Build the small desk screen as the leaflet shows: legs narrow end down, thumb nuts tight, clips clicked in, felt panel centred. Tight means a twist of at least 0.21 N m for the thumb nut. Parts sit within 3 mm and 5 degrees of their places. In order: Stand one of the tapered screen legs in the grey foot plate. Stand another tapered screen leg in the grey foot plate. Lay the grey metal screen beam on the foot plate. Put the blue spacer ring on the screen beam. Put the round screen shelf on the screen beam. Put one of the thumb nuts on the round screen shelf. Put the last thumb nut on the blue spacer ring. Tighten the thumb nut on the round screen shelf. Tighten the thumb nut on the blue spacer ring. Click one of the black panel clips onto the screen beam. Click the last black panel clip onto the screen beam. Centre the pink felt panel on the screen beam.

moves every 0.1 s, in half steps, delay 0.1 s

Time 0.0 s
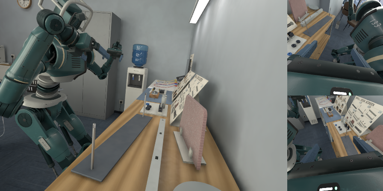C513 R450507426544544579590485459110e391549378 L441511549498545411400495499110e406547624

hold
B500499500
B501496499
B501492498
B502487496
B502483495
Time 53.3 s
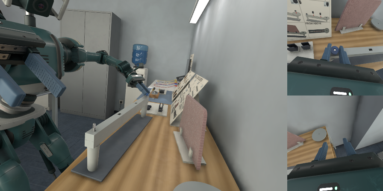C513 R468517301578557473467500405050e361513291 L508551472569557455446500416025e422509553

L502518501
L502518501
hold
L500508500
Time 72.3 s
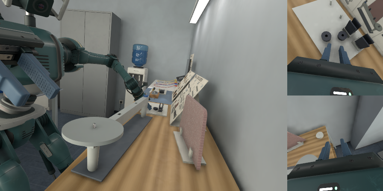C513 R468516301577558474468500405034e354465307 L515583509555574538557500418026e442513543

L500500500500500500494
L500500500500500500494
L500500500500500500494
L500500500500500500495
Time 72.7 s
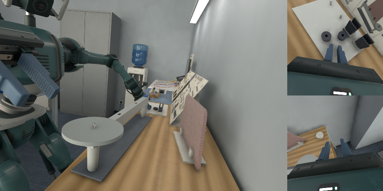C513 R468516301577558474468500405034e354465307 L515583509555574538557500418014e442513543

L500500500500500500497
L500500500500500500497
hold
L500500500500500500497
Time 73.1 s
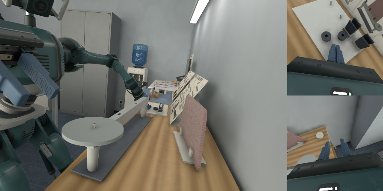C513 R468516301577558474468500405034e354465307 L515583509555574538557500418002e442513543

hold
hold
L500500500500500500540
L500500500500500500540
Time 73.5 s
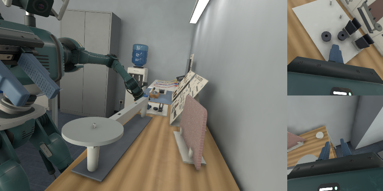C513 R468516301577558474468500405034e354465307 L515583509555574538557500418000e442513543

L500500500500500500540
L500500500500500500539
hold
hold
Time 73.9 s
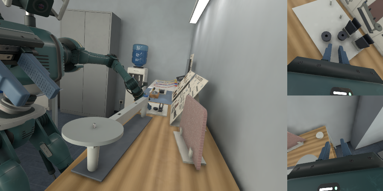C513 R468516301577558474468500405034e354465307 L515583509555574538557500418031e442513543

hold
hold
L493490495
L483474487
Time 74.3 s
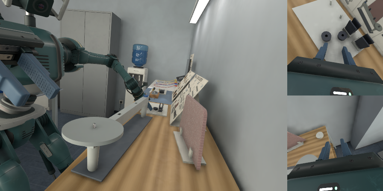C513 R468516301577558474468500405034e354465307 L515583509555574538557500418047e442513544

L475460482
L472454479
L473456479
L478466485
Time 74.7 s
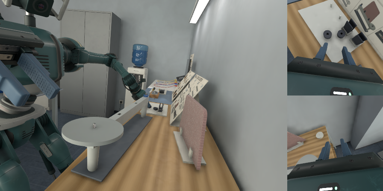C513 R468516301577558473468500405034e354465307 L510575506555574538557500418047e440511545

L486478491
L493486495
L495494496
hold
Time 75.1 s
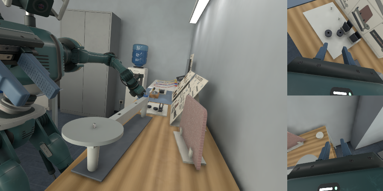C513 R468516301577558474468500405034e354465307 L507570504555574538557500418047e439510545

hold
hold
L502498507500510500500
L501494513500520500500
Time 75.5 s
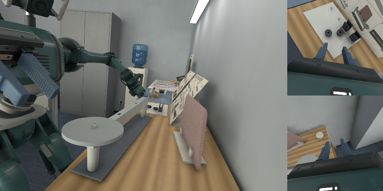C513 R468516301577558474468500405034e354465307 L507570503555574538557500418047e439510545

L501490522500526500500
L498488527500532500500
L499488532500536500500
L498490535500536500500
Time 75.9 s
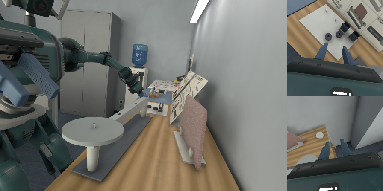C513 R468517301577558474468500405034e354465307 L507568508561575526538500408047e429510551

L496492535500536500500
L493492536500534500500
L492492538500534500500
L494492534500534500500e436510506
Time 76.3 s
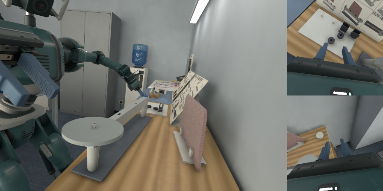C513 R468516301577558474468500405034e354465307 L506566516566575509514500401047e413511556

L497496526500528500500
L503502516501520498500
L508514507
L513522500500504500500
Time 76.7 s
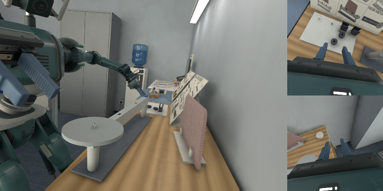C513 R468516301577558474468500405034e354465308 L506565521567574497496500400047e403512557

L511520498
L506512500
hold
L502500501
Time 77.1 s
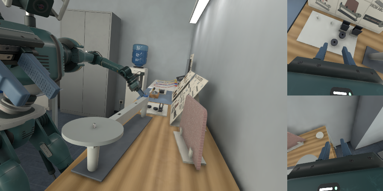C513 R468516301577558473468500405034e354465308 L508569520567574496495500400047e406512557

hold
hold
L511516500
L520530499
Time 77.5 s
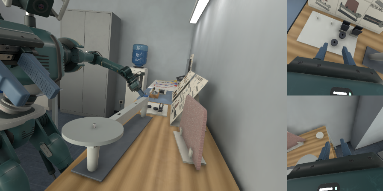C513 R468516301577558474468500405034e354465308 L508569520567574496495500400047e406512557

L526538499
L527538502
L526534499
L524530498
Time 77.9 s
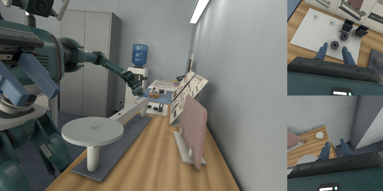C513 R468516301577558474468500405034e354465308 L514578520567574496495500400047e414511555

L522524499
L517520500
L511512500
L507506498
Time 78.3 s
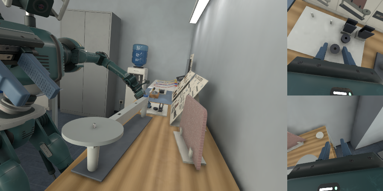C513 R468516301577558474468500405034e354465308 L518582520567574496495500400047e419512554

hold
hold
L500500500500498500494
hold
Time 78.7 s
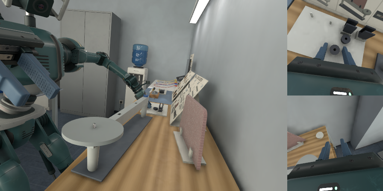C513 R468516301577558474468500405034e354465308 L518582520567574496495500400047e420512554

L500500500500500500494
hold
L500500500500500500494
L500500500
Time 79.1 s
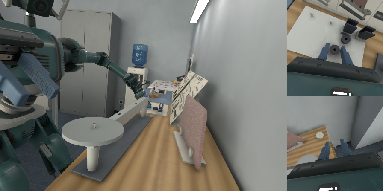C513 R468516301577558474468500405034e354465308 L518582520567574497495500400031e420512554

L500500500500500500494
hold
L500500500500500500494
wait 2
L498476499
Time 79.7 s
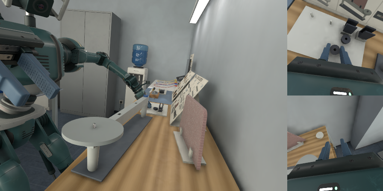C513 R468516301577558474468500405034e354465308 L518582520567574497495500400031e420512554

L497450497500502500500
L490428481500508500500
L480416461500512500500
L474414443500512500500
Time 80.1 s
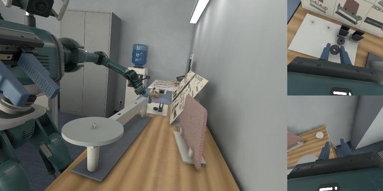C513 R468516301577558473468500405034e354465308 L517571518567574495492500400031e417511555

L469418433500512500500
L470426425500514500500
L471428417500514500500
L472436409499514502500
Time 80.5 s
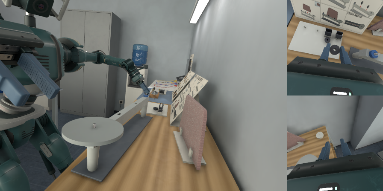C513 R468516301577558473468500405034e354465308 L510552501566574488482500402031e415510555

L473440407499514502500
L475446406500514500500
Re498500499 L475450401500516500500e559472479
L478456398500516500500
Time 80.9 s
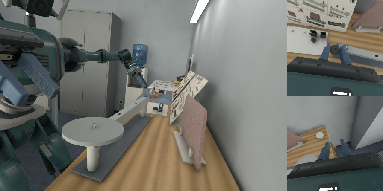C513 R468516301577558473468500405034e354465308 L504540480564575481471500404031e425506552

L479460396500514500500
L478466392500514500500
L481468391500516500500
L482472389500516500500e577462441
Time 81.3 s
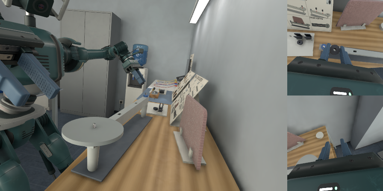C513 R468516301577558473468500405034e354465308 L500533461562574475463501407031e437501546

L483478391498516499500e569458434
L483482389498516499500
L483486389500516500500
L482488387500514500500
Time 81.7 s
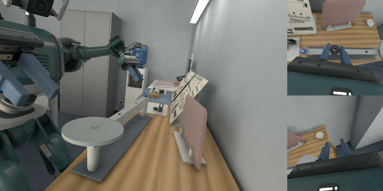C513 R468516301577558473468500405034e354465307 L496529438559574468452500412031e453492532

L482492387500514500500e555474409
L483496389498516499500e544476405
L483498389498516499500e539484408
L482502387498516499500e534490404
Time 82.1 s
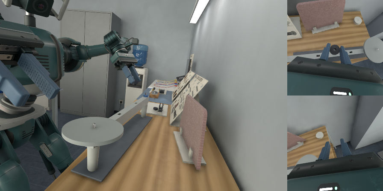C513 R468516301577558473467500405034e354465307 L492528411555574462442500419031e467486507

L480506386500516500500e528494402
L480508388500516500500e522498401
L479510390500516500500e517502404
L478514392498516499500e510506405
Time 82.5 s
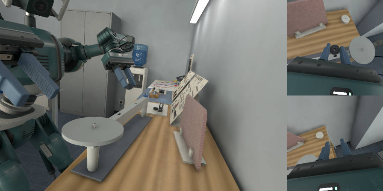C513 R468516301577558473467500405034e354465308 L489529390550575457434500425031e471485491

L476516391498516499500
L474518392500516500500
L469520393500516500500
L467522398498516499500
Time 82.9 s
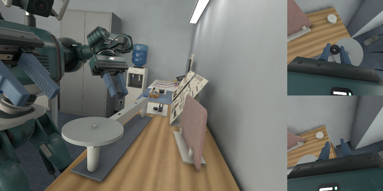C513 R468516301577558473467500405034e354465308 L482533364544575451425501434031e471488465

L467524405498516499500
L474526431498514499500
L482526457500512500500
L494524483500508500500
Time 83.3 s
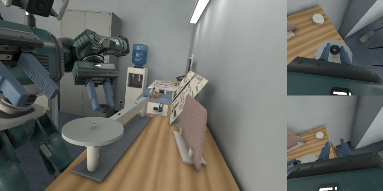C513 R468517301577558473468500405034e354465308 L477538349539575446419500441031e469492454

L498524495e500510494
L500518500e500502500
L500510500
L502504501
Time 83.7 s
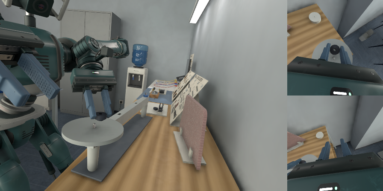C513 R468517301577558474468500405034e354465308 L476542348538575445418500443031e469494452

hold
hold
hold
L490506509
L480510518
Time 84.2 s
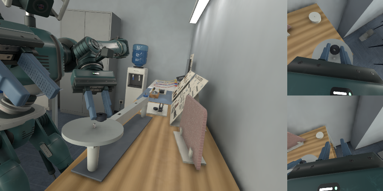C513 R468516301577558474468500405034e354465308 L476543348538575445418500443031e469494452

L477512521
L480512520
L485512512
L495510502
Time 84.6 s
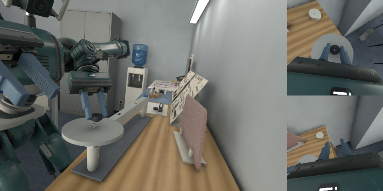C513 R468516301577558474468500405034e354465308 L472545352538575445418500443031e470494454

L498508499
L500508500
L498508499
L500508500
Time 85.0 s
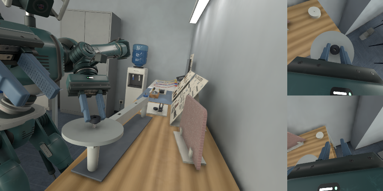C513 R468516301577558474468500405034e354465308 L471547352538575445418500443031e470495454

L500510500
L500514500
hold
hold
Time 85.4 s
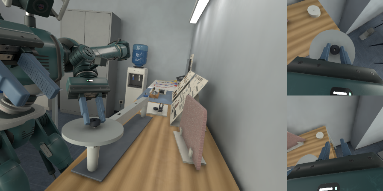C513 R468516301577558474468500405034e354465308 L471549352538574445418500443031e470496454

hold
L500506500500500500516
hold
hold
hold
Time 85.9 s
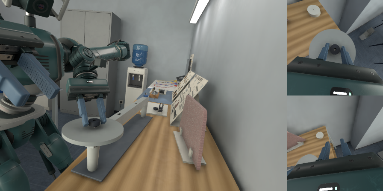C513 R468517301577558474468500405034e354465308 L471550352538574445418500443042e470497454

hold
hold
L499488502
L495468509
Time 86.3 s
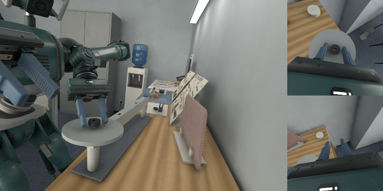C513 R468516301577558474468500405034e354465308 L471549352538574445418500443047e470497454

L494456517501498503500
L498458527504494508500
L512464549506490513500
L523468575508486520500
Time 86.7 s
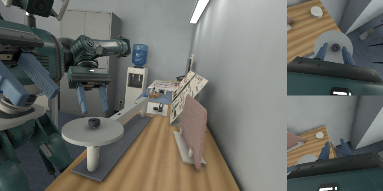C513 R468516301577558474468500405034e354465308 L471541357537577447419498441047e471492457

L532470593507484522500e511480579
L536474599509482521500
L537476601510482519500
L536482603510484519500
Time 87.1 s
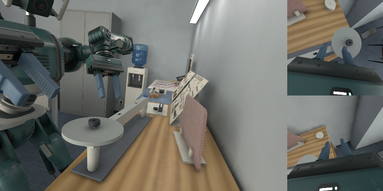C513 R468516301577558474468500405034e354465307 L477535376531584456428491431047e473489472

L536484605508484518500
L536488605509484516500
L536492605509484516500
L536494605510486514500
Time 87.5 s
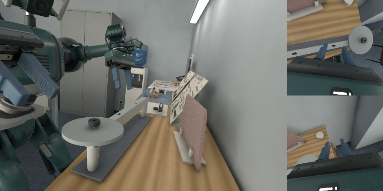C513 R468516301577558474468500405034e354465307 L485532398525590465438487423047e472489491

L536498605510486514500
L536502603510486512500e479506569
L536506603510486512500e476504566
L536508603508486512500
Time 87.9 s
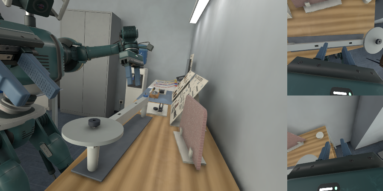C513 R468517301577558474468500405034e354465307 L493531420519594473448486416047e468491507

L536510603508486512500
L536514605509488510500
L536516603508490507500
L537520601508490507500
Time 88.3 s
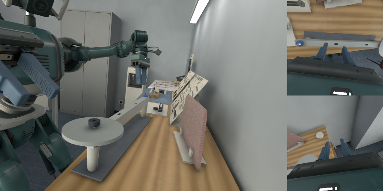C513 R468516301577558474468500405034e354465307 L500534442514597480457488411047e463493519

L537524601508488507500
L538526599508488507500
L538526599508490507500e476510531
L538528599508490507500e477508528
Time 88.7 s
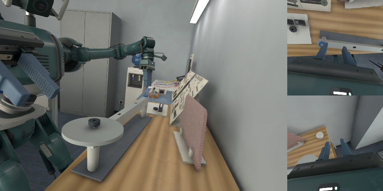C513 R468516301577558474468500405034e354465307 L508539464510599486465490407047e457497529

L537530597506490507500e481510523
L537536597506492507500
L537540597507492505500
L537542595507490505500
